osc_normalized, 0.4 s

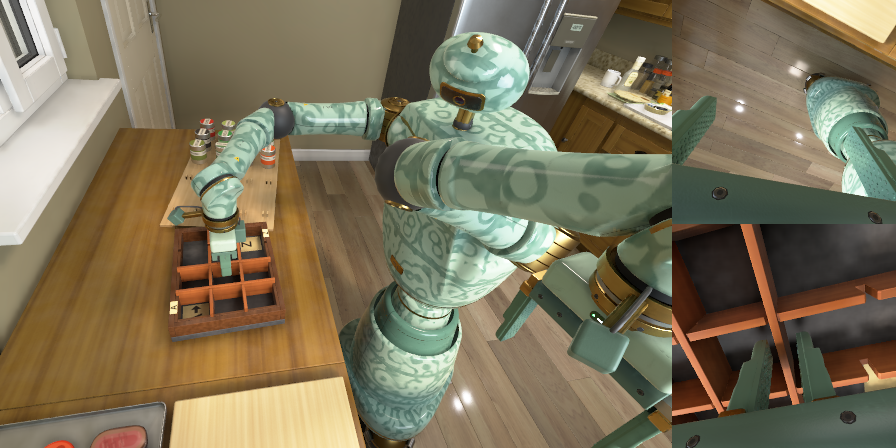R 581 -67 51, -1 0 -100, -13 -99 0, 22. L 349 452 338, 0 0 -100, 0 -100 0, 110. Base. Camera 651 509 649, -39 -68 -63, -91 40 13

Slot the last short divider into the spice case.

[-0.017, -0.117, 0.385, 0.000, -0.002, 0.132, 0.59, 0.000, 0.000, 0.000, 0.000, 0.000, 0.000, -1.00, 0.000, 0.000, 0.000]
